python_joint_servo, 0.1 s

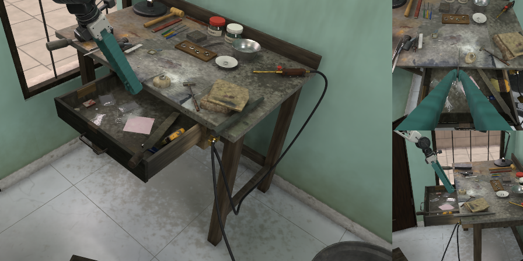R joints -55 20 111 -16 26 29, 597 685 779, 33 26 -91, 63 -78 0, 2. Torso joints 179. Camera 679 -368 1486, 11 75 -65, 99 -8 8
arm.servo_j([-0.962, 0.344, 1.939, -0.279, 0.452, 0.508])
arm.gripper.move(0.002)
torso.move(0.179)

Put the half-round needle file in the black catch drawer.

arm.servo_j([-0.962, 0.331, 1.924, -0.264, 0.480, 0.491])
arm.gripper.move(0.000)
